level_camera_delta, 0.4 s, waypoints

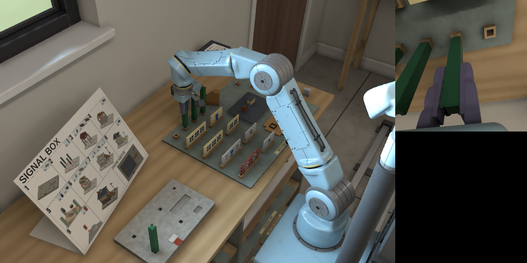R -54 952 1145, 0 100 0, -60 0 -80, 15. Base. Camera 1062, 0 68 73, 100 0 0

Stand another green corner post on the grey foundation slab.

R488460460500515500493
